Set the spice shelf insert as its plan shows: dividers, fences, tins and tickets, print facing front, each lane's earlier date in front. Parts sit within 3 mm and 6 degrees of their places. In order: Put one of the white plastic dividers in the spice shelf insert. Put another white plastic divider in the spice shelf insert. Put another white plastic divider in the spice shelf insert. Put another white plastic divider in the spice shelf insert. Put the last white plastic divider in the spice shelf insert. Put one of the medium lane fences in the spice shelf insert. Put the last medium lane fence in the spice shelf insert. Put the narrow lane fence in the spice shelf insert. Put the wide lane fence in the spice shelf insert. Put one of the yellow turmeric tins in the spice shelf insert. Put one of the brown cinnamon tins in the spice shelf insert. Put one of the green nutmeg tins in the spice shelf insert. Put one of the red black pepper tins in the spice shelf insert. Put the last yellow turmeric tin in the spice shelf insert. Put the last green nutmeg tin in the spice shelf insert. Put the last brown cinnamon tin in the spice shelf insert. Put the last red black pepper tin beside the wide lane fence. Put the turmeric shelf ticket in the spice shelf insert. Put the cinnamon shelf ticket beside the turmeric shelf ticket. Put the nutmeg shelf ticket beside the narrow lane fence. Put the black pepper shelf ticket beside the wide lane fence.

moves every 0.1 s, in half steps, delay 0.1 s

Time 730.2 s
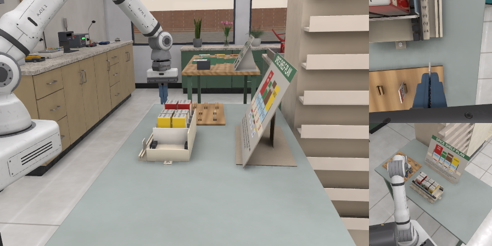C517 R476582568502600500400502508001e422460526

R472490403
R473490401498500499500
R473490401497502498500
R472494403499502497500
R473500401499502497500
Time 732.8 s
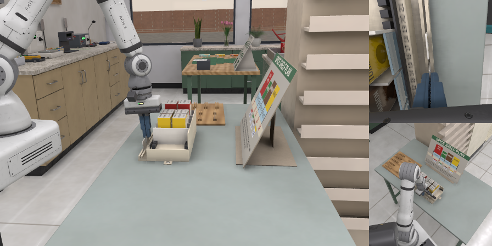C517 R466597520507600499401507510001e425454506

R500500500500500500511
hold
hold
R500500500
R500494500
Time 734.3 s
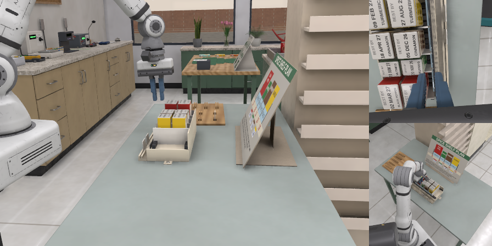C517 R480567535505600498401505509018e413447506

R569486576
R571494577502498501500
R571500577502498501500
R572506576
R572510576502498501500
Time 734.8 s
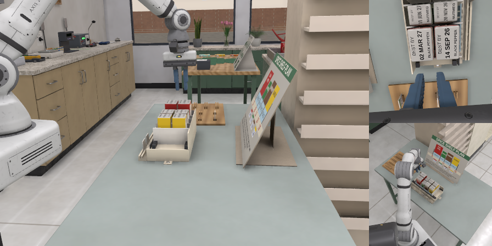C517 R501566557503600499400503509018e427460517

R571514577501498503500
R570518575
R567524572
R564532570502498501500
R558540564
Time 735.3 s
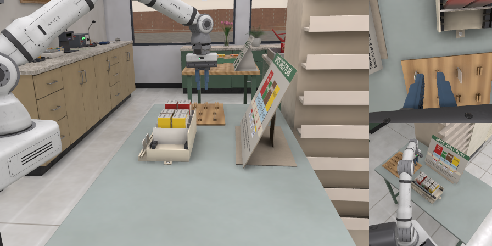C517 R517571576500600499400500508018e442482530

R553550553
R541558540
R527564528
R516558518
R509542508
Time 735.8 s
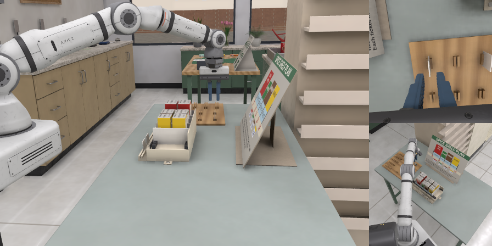C517 R527588586500600499400500508018e451507537

R502522501
hold
R500500500
hold
hold
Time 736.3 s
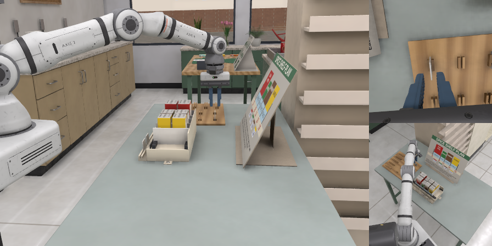C517 R528590586500600499400500508018e451509538

R498506499
R499514497
R499524497501500503500
R499530497
R500528500
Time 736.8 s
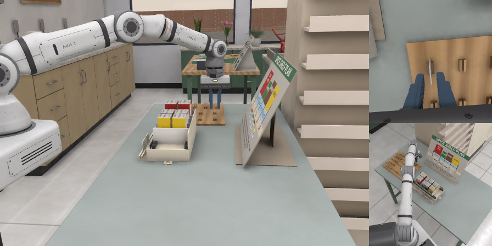C517 R527594585499600500400499507018e452511538

R500518500
hold
hold
R500500500500500500482
hold
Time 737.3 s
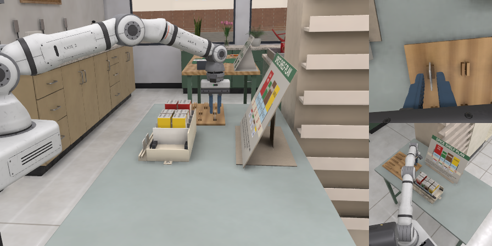C517 R527597585499600500400499507018e452513538

hold
hold
hold
hold
R500496500
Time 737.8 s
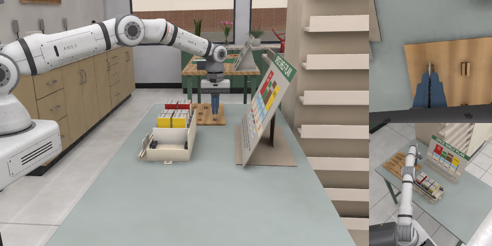C517 R527597585499600500400499507001e452513538

R500488500
R498474499
R495452494
R488432489
R469422474499500497500
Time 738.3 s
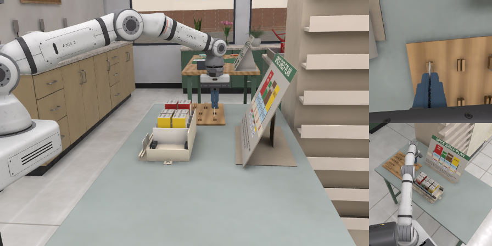C517 R526587584499600500400499507001e450505537

R452424457
R438430445
R431442441498502499500
R426454438499502497500
R424458434
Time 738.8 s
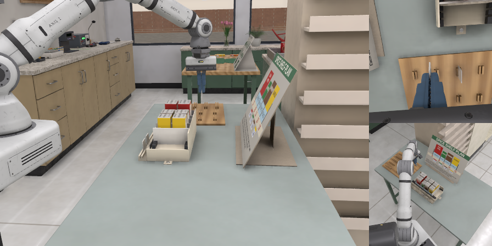C517 R508569569503600500400503508001e436473526

R425460432498502499500
R424464434498502499500
R423466435498500499500
R423468433499500497500
R423476433
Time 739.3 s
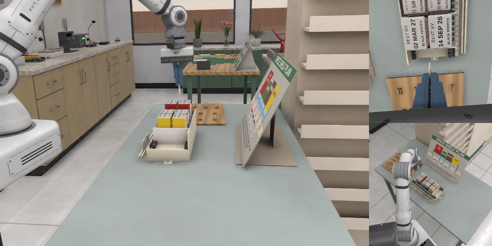C517 R489561553505600499401505509001e418452513

R423488433498502499500
R427508433498502499500
R433528435
R447550447498500499500
R461566461
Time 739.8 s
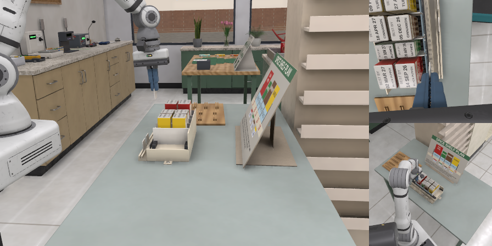C517 R470565536507600499401507510001e406444504

R476576474
R488582482500502500500
R496580488
R500574493
R501554496
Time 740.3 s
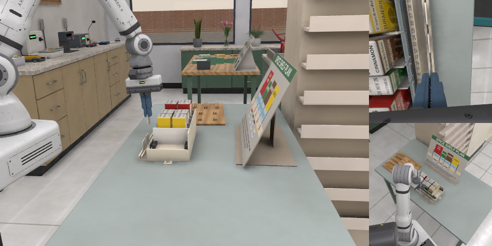C517 R467588531507600499401507511001e417450509

R501534498
R500514500
R500504500
R500500500
hold
R500500500
R502506501
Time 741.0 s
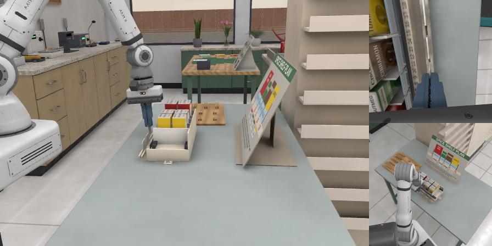C517 R467591531507600499401507511001e420452510

R503512499
R503516499
R500516500
R500514500
R497512501
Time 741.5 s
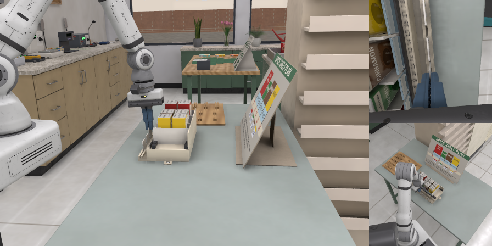C517 R467595531507600499401507511001e423455512

R500510500
R500510500
R500506500501500503500
hold
R498500499500500500500
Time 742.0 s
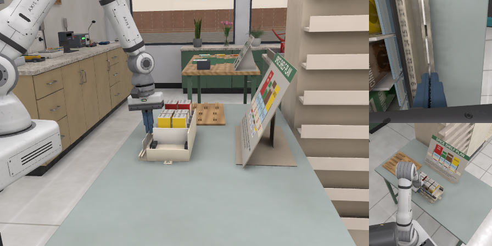C517 R467597531506600499401506511001e425456512

hold
hold
R500500500500500500511
hold
hold
